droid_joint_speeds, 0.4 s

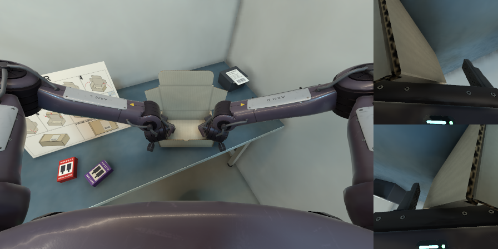R joints 89 29 -122 108 -49 -53 133, 526 -110 836, 69 -5 -73, -32 88 -36, 60. L joints 91 28 -123 108 -51 -54 137, 529 118 838, 70 8 -71, 28 88 38, 103. Torso joints 719. Base. Head 0 56. Camera 121 1 1418, 56 0 -83, 0 -100 0

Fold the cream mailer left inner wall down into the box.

[0.10, 0.09, 0.21, 0.19, -0.41, 0.03, 0.22, 0.46, 0.11, 0.10, 0.20, 0.20, -0.38, 0.04, 0.19, 0.04, 0.005, 0.000, 0.000, -0.002, 0.00, 0.00]
